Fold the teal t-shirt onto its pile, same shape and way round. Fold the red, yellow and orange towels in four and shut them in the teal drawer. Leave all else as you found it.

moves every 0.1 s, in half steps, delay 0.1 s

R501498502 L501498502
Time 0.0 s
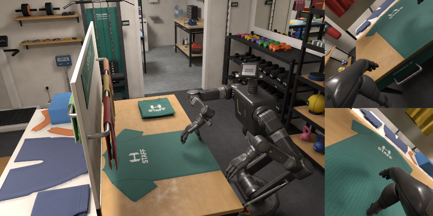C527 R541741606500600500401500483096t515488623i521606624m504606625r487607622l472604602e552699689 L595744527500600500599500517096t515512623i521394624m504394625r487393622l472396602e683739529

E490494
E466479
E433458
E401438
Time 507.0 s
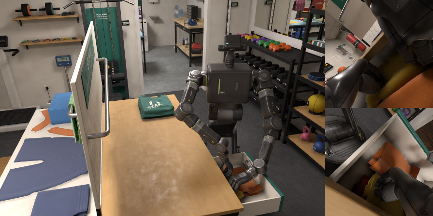C527 R583781569457588481587546517004t515538624i521556625m504557626r488557621l472558609e527684602 L591780531462589473587544521004t515463624i521444625m504444625r487444622l472442609e667714606

R488500499499500506500i500499501 L488500499498500504500
R490500501 L488498499
R492500501500500504500m499500500 L492498501498500504500t500500501
hold
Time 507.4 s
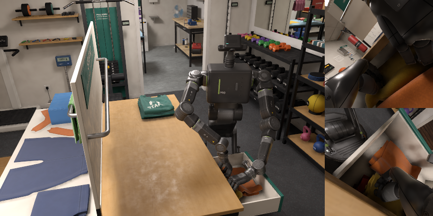C527 R581781569454587480586549516003t515538624i521556626m505556626r488556622l472558609e528683602 L589780531460587473586546520003t516462624i521444625m504444625r487444622l472442609e663714606

hold
hold
hold
R500490502 L500488502500500498500t499501500
R502480502500500498500i500500499 L504478502m500499500e529490491
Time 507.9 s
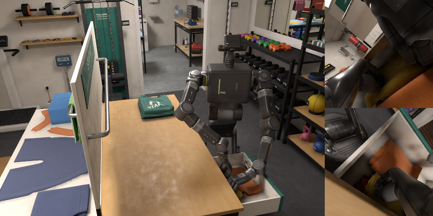C527 R581781569454586480585550517003t515538624i521556626m504556625r488556622l472558609e528683602 L589780531459587472586547520003t515462625i521444625m504445625r487444622l472442609e663714606

R504474504 L506468501e537488490
R508472503502500496500 L506464503500500498500m500497501
R511468505502500496500 L509458505502502496500t500502500m499495501
R513464507501502494500 L511454505501502494500t500501500m499494502
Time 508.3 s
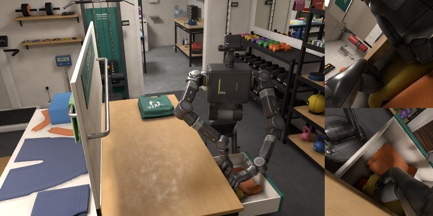C527 R582776569456587480586548517003t515538624i521555625m504556625r487557622l472558609e526680602 L591775531461588473587545521002t515462625i521444625m504447624r487444622l472442609e670713605

R515460507501502492500e490478497 L517456506501500490500t500499500
R519458508503500490500e490478497 L523456508503500488500t500499500
R521456510503500490500e490480499 L527456511503500488500m501501500
R523456512503500490500 L530456515503500488500
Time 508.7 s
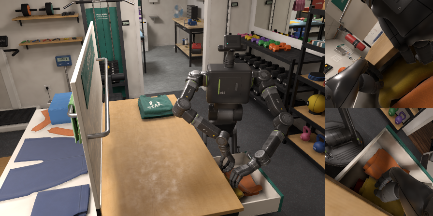C527 R586768570461590482589542517003t515538624i521556625m504556625r487557622l472558609e524676601 L595767533467591474590539521004t515462625i521444625m503442626r487444622l472442609e681705601

R526460516503500488500 L532462517505500487500m500502499
R528464517503500488500 L534470517505500485500
R530474515503500488500 L534482517505500485500
R530484517503500488500 L536490517504500483500
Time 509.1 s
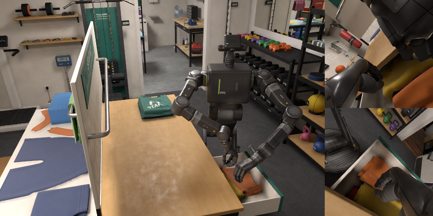C527 R592760573469594484592534518003t515538624i521556625m504556625r487557622l472558609e521673602 L602760536476594476593529522003t515462625i521444625m504444625r487444622l472442609e691692596

R532494517503500488500 L536496519504500483500e515444484
R532498517503500488500 L534496519502500484500e511444485
R532500519503500488500 L534500519502502484500e507452487
R532502521503500488500 L534502519504500483500
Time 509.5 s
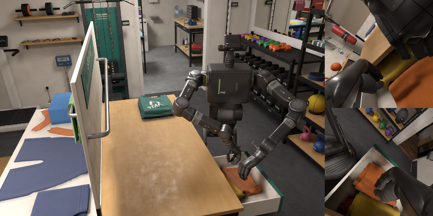C527 R599760577477596486595525519003t515538624i521556625m504556625r487557622l472558609e522675602 L610760540487597479596518523003t515462625i521444625m504444625r487444622l472442609e695680593

R532504519503500488500 L532500519505500485500
R532504517503500488500 L532500519503500488500
R530508517501500490500 L530504519503500488500
R528508515501500490500 L526504518503500488500
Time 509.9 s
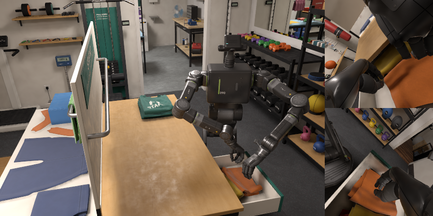C527 R606761580486598488597516519003t515538624i521556625m504556625r487557622l472558609e523679602 L618761543497598481597507523003t515462625i521444625m504444625r487444622l472442609e696671591

R524508516501500492500 L522504516503500490500
R519508512501500492500e510510499 L519504514503500492500
R513504509
hold
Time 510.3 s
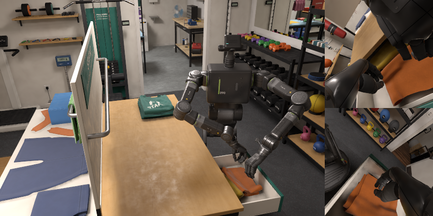C527 R611763583491599489598511519003t515538624i521556625m504556625r487557622l472558609e525682603 L623762546504599483597500523003t515462625i521444625m504444625r487444622l472442609e697667590

hold
hold
hold
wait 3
R496486502t500494500i500506501m500506500r500506500l501506500 L503490506498498502500e517504508
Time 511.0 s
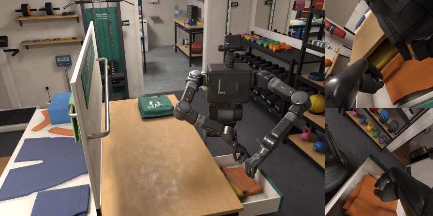C527 R612763583491599489598511519003t515538624i521556625m504556625r487557622l472558609e525682602 L623762546504599483597500523003t515462625i521444625m504444625r487444622l472442609e697667590

R494472503t500488500i500512501m500511500r500509500l500510500 L509482507499496506500
R492460503t500484500i500516500m500514500r500515500l500515500 L517476508499494508500e534504517
R492458503t500482500i500518500m500517500r500517500l499515501 L517472508499492510500e536500519
R490456503t500486500i500513500m500514500r500514500l500514500 L519472508499492510500
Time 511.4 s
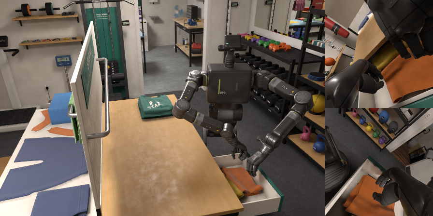C527 R611757583491599489598511519029t515525624i521569625m504568625r487568622l472570609e523679602 L625759547500598483596505526003t515462625i521444625m504444625r487444622l472442609e701667593

R486454503t500492500 L519474510499492512500e538504522
R482452502m500503500 L521474510499490512500e545510530
R480450502 L523476512499490512500
R478450502 L525478510499490514500
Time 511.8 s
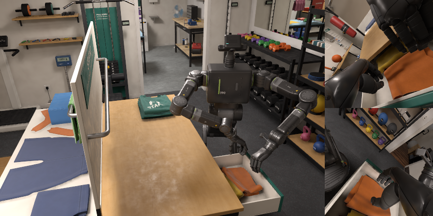C527 R608748583492599489598511519050t515515624i521579626m504579625r487579622l472581609e519674603 L629753548493598482594513533003t515462625i521444625m504444625r487444622l472442609e710667598

R476452502 L525484512499490514500
R472454503500502500500 L527492513497490514500
R468456501500506500500 L530496515496490517500
R462456500502510498500 L534498515494490517500e533506533
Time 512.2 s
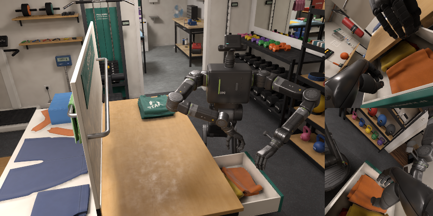C527 R603738583492599489598510518050t515514624i521579626m504579625r487579622l472581609e513668605 L635751550484596479589523539003t515462625i521444625m504444625r487444622l472442609e718668604

R458456500502514498500 L536500517494490517500e529498531
R452456499500516498500 L538502518494490519500e527494528
R443456498500516498500 L540502518494490519500e525492526
R437460496502516498500 L542502518494490519500e525496528
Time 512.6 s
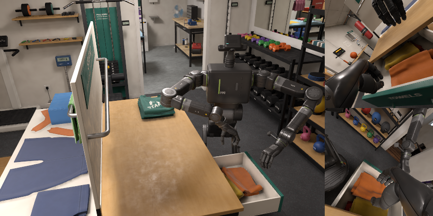C527 R593729583492599490599509508050t515514624i521579626m504579625r487579622l472582609e504663610 L643751553473592473582537544003t515462625i521444625m504444625r487444622l472442609e725669611

R435462496502516498500e450478545 L542502518494490519500e525502530
R433466495500516498500e451478549 L540502518492490519500e526512536
R433468497500516498500 L538502518492490517500e524518538
R434474499500516498500 L536504517494490517500
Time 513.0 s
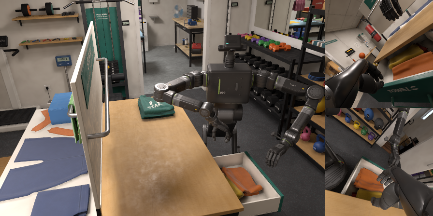C527 R580722582493599491600507496050t515514624i521579626m504579625r487579622l472582609e493659620 L651751556463586466572550548003t515462625i521444625m504444625r487444622l472442609e730669618

R436478498500516496500 L532506515494490519500
R436482498501516494500 L523504512492490519500
R436484500503516494500 L517506510494488517500
R438486502503516494500 L511506509494490517500
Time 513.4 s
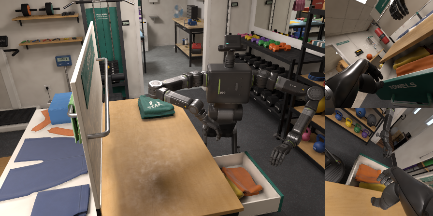C527 R566717581496600492599503484050t515514624i521579626m504579625r487579622l472582609e484658631 L657752559455579458561561550003t515462625i521444625m504444625r487444622l472442609e734673624

R440488502503516494500 L507508507491490515500
R442490502501516494500e475496553 L501516506489490513500
R444490503501516494500 L497526506489492511500
R444490503501516494500 L497536508489492511500
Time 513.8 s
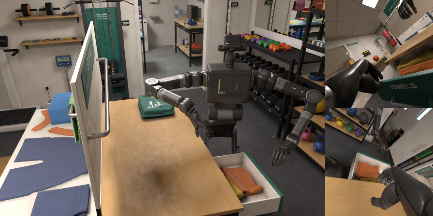C527 R554715581500600494596499473050t515514624i521579626m504579625r487579622l472582609e478658643 L658755560450571450551570550003t515462625i521444625m504444625r487444622l472442609e733677625

R446492503503514494500 L497544506489492511500
R450492503501512494500 L494548505491492509500
R452494505501512494500 L494550503491492509500
R456496504502512496500 L494548503491492507500
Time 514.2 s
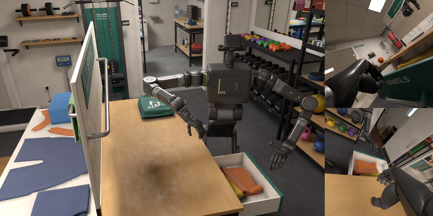C527 R543713582504600495593495463050t515514624i521579626m504579625r487579622l472582609e475658653 L657764561448564443543577547003t515462625i521444625m504444625r487444622l472442609e728687623

R460498504502512496500 L492546503491492507500
R464498504502510496500 L492540503493494507500e465544491
R470498503502508496500 L492534503495496507500
R480498502 L494522503
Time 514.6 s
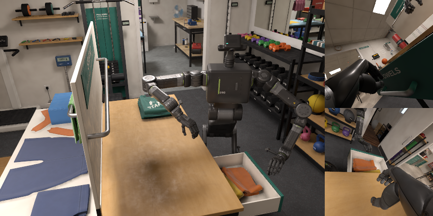C527 R535713583507600496589492456050t515514624i521579626m504579625r487579622l472582609e473659660 L656773561448557436536582544003t515462625i521444625m504444625r487444622l472442609e720698621

R494498501
hold
L502498500
hold
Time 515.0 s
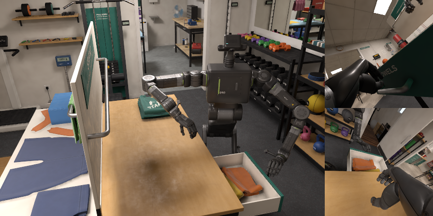C527 R533713583508600496589491455050t515514624i521579626m504579625r487579622l472582609e472659661 L655775561448556436535583544003t515462625i521444625m504444625r487444622l472442609e718701621

hold
hold
R502498500 L504500498
hold
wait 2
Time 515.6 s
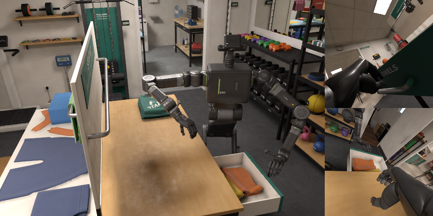C527 R533713583507600496589492455050t515514624i521579626m504579625r487579622l472582609e473659661 L655776561448556436535583544003t515462625i521444625m504444625r487444622l472442609e718701621

L494500499
L486500497
L482498498
L482498498
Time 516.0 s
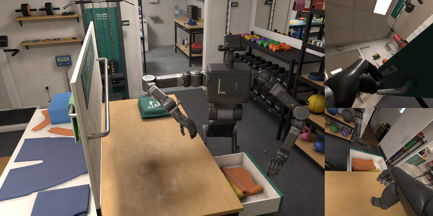C527 R533713583507600496589492455050t515514624i521579626m504579625r487579622l472582609e473659661 L654776560448556436535583544003t515462625i521444625m504444625r487444622l472442609e717701621

L480498496
L478498496
L477498494
L475500494
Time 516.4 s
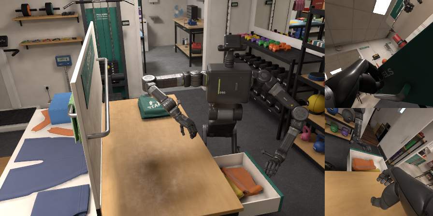C527 R533713583507600496589492455050t515514624i521579626m504579625r487579622l472582609e473659661 L649775559448556436535583544003t515462625i521445625m504444625r487444622l472442609e716702620

L469500495500500500500
L467500495
L467500495i501497501
L465500495e481506488
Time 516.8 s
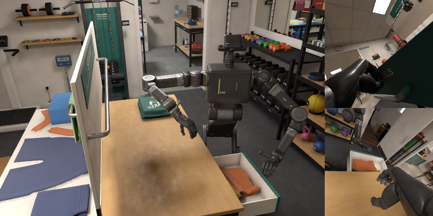C527 R533713583507600496589492455050t515514624i521579626m504579625r487579622l472582609e473659661 L644776558448556435535583544002t515462625i521446625m504444625r487444622l472442609e714704619

L463500494500500500500i501496501
L463498494
R500500500 L463498494
L461498494i501496502
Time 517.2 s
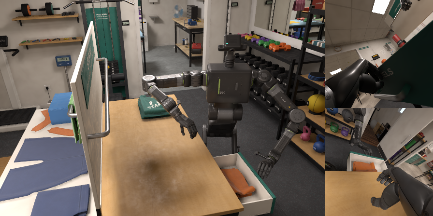C527 R533713583507600496589492455050t515514624i521579626m504579625r487579622l472582609e473659661 L637776557448556435535583544002t515462625i521446624m504444625r487444622l472442609e710705617

L461498494i501495502
L459498494
L459498494i500495502
L459498494e475508486
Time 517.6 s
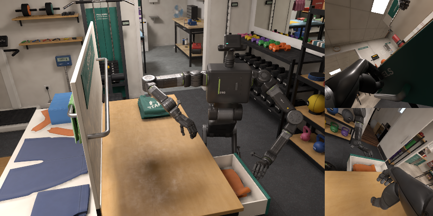C527 R533713583507600496589492455050t515514624i521579626m504579625r487579622l472582609e473659661 L630776555448556435535583544003t515462625i521446625m504444625r487444622l472442609e706708616

L459498492i500494502
L459496490
L461498492
L461498492i501494501
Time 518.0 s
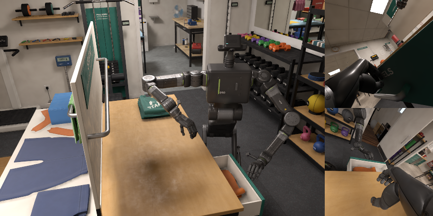C527 R533713583507600496589492455050t515514624i521579626m504579625r487579622l472582609e473659661 L621776554448556436535583544003t515462625i521445626m504444625r487444622l472442609e701709614

L461498492
L459496492
L459498494
L461498494i500494501
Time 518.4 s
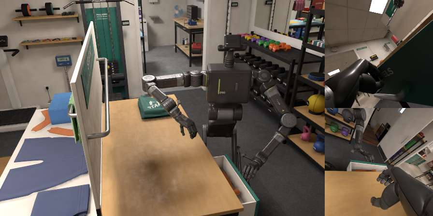C527 R533713583507600496589492455050t515514624i521579626m504579625r487579622l472582609e473659661 L614776552448556435535583544003t515462625i521445625m504444625r487444622l472442609e696712613

L461496494e469506489
L463496494
L463496494
L463496494i501495502
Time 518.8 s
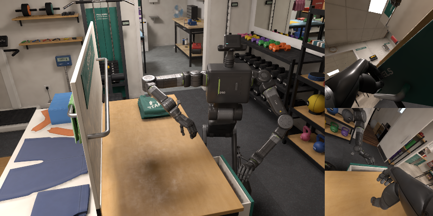C527 R533713583507600496589492455050t515514624i521579626m504579625r487579622l472582609e473659661 L606776551448556435535583544003t515462625i521444625m504444625r487444622l472442609e691713611

L465496493
L465496493
L467496493
L469496495
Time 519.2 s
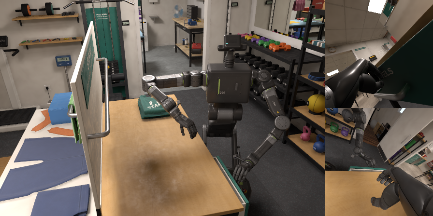C527 R533713583508600496589492455050t515514624i521579626m504579625r487579622l472582609e473659661 L599776549448556436535583544003t515462625i521444625m504444625r487444622l472442609e685715610

L471496495
L471496495
L473498495i501495502
L476498496e475500492
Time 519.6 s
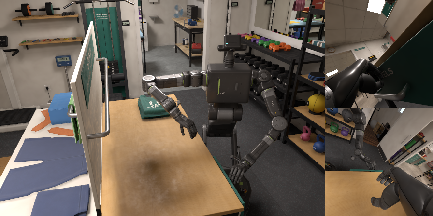C527 R533713583508600496589492455050t515514624i521579626m504579625r487579622l472582609e473659661 L594776548448556436535583544003t515462625i521444625m504444625r487444622l472442609e681716610

L478496496
L477496494i500496501
L480496496
L484496498
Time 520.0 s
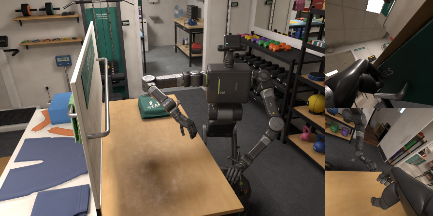C527 R533713583508600496589492455050t515514624i521579626m504579625r487579622l472582609e473659661 L589776547448556436535583544004t515462625i521444626m504444625r487444622l472442609e676716609

L490496499i500496501
hold
hold
L500498500
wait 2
L498498498
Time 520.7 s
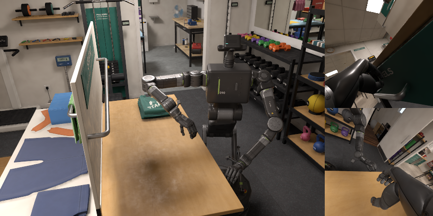C527 R533713583508600496589492455050t515514624i521579626m504579625r487579622l472582609e473659661 L587776547448556436535583544003t515462625i521444626m504444625r487444622l472442609e674717609

L494498499i501496501
L490498497
L490498497
L490498497
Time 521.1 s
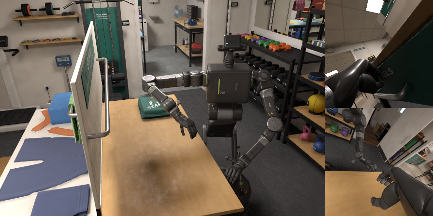C527 R533713583508600496589492455050t515514624i521579626m504579625r487579622l472582609e473659661 L586776546448556435535583544003t515462625i521444625m504444625r487444622l472442609e673717609

L492498499
hold
L494498501
hold
hold
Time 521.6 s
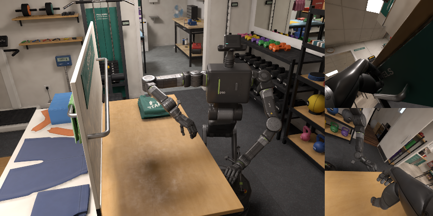C527 R533713583508600496589492455050t515514624i521579626m504579625r487579622l472582609e473659661 L585776546448556435535583544003t515462625i521445625m504444625r487444622l472442609e672717609

L494500501
L492500499i501494502
L490500499i501493502
hold
L490500501i501491503
hold
Li501490503
hold
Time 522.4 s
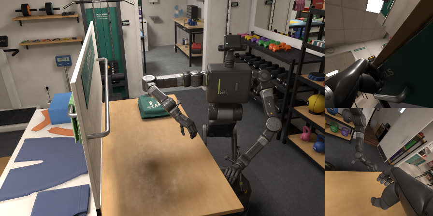C527 R533713583507600496589492455050t515514624i521579626m504579625r487579622l472582609e473659661 L585775546448556435535583544002t515462625i521447625m504444625r487444622l472442609e672717609

Li501489503
L496500500t500505500i501483503m500495500r500495500l500495500
L508500503t500511500i501475502m500489500r501490500l500490500
L523496506t500516500i501470501m500485501r501489500l500489500
L533490507t500518500i501465498m500484501r501487500l500485500
L541490510t500514500i500470496m500486500r500485500l500485500
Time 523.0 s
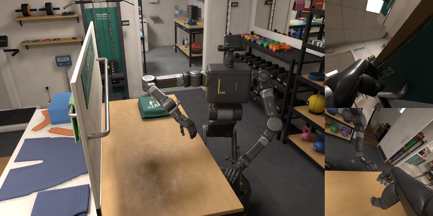C527 R533713583508600496589491455050t515514624i521579626m504579625r487579622l472582609e472659661 L587776547448556436535583544024t515471625i521430626m504434625r488435622l472433609e674717610

L545490510i500492498l501490500e542486498
L549488511i499510501l500495500e544482498
L549484511i500516502e548482499
L551482511504498498500l500499500e555480503
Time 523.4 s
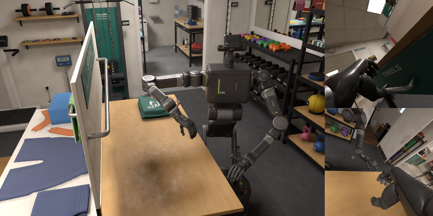C527 R533713583508600496589491455050t515514624i521579626m504579625r487579622l472582609e472659661 L596774549448556435535583544055t515485625i521409624m503421625r488421622l473419609e683714609

L549476511508496495500e560476502
L549466511509496493500i500502500
L550462513509496493500
L550454515509496493500
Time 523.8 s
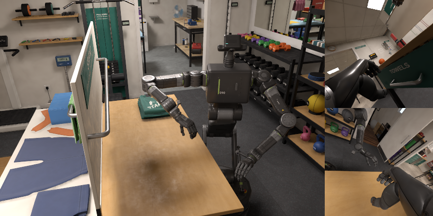C527 R533713583508600496589492455050t515514624i521579626m504579625r487579622l472582609e473659661 L606769551451561437537580548051t515486625i521420625m503420625r488421622l472418609e696709610

L548452515511496493500
L544450514511496493500
L541450512511496491500e551452505
L537450512511494491500e545450504
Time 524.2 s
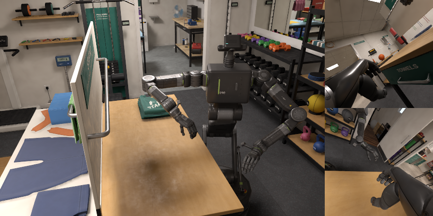C527 R533713583508600496589491455050t515514624i521579626m504579625r487579622l472582609e473659661 L616760555457568441539573556050t515486625i521421625m503420625r488420622l472418609e710701613

L533450513513492491500
L529450513515494490500
L527450511515494492500
L525452512513494493500
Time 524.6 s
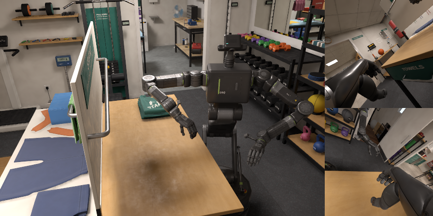C527 R533713583508600496589492455050t515514624i521579626m504579625r487579622l472582609e473659661 L624750557465576446541565564050t515486625i521421625m503420625r488420622l472418609e719691614

L521454512511494493500
L517456510511494493500
L515458511509496493500
L513462511509496493500
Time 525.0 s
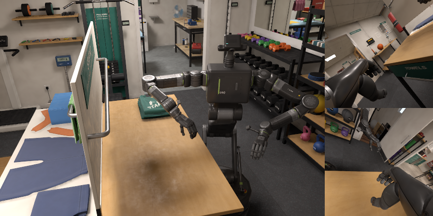C527 R533713583508600496589492455050t515514624i521579626m504579625r487579622l472582609e473659661 L628740560471583452541556571050t515486625i521421625m503420625r488420622l472418609e724682614

L511466509508496495500
L507476505506498497500
hold
L502496502
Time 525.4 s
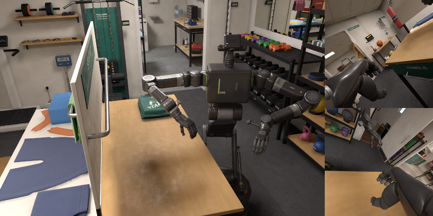C527 R533713583508600496589492455050t515514624i521579626m504579625r487579622l472582609e473659661 L630734562475586456542551575050t515486625i521421625m503420625r488420622l472418609e726676614

hold
hold
E499500
L502500500 E486499
E461497
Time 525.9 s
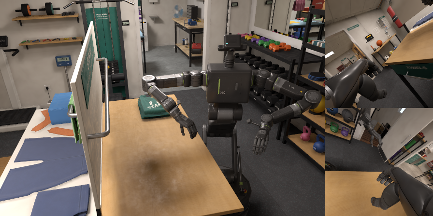C527 R533713583508600496589492455050t515514624i521579626m504579625r487579622l472582609e473659661 L631733562475586456542550576050t515486625i521421625m503420625r488420622l472418609e726676614

E429493
E398490
E373487
E356486
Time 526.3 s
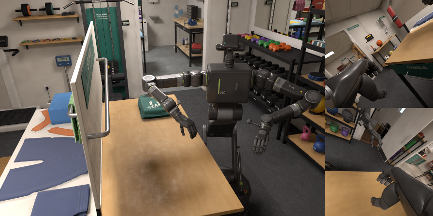C527 R533713583507600496589492455050t515514624i521579626m504579625r487579622l472582609e473659661 L631733562475586456542550576050t515486625i521421625m503420625r488420622l472418609e726676614

E347485
E349485
E360486
E380488
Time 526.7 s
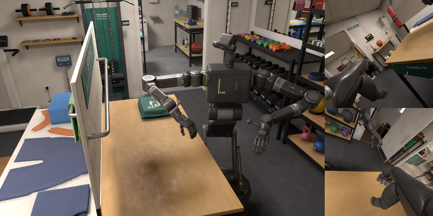C527 R533713583508600496589492455050t515514624i521579626m504579625r487579622l472582609e473659661 L631733562475586456542550576050t515486625i521421625m503420625r488420622l472418609e726676614

E408491
E442494
hold
hold
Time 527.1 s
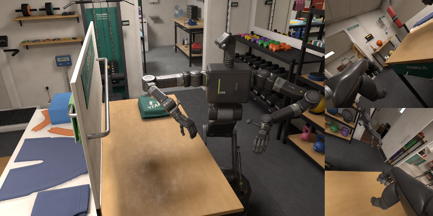C527 R533713583508600496589492455050t515514624i521579626m504579625r487579622l472582609e473659661 L631733562475586456542550576050t515486625i521421625m503420625r488420622l472418609e726676614

hold
hold
hold
hold
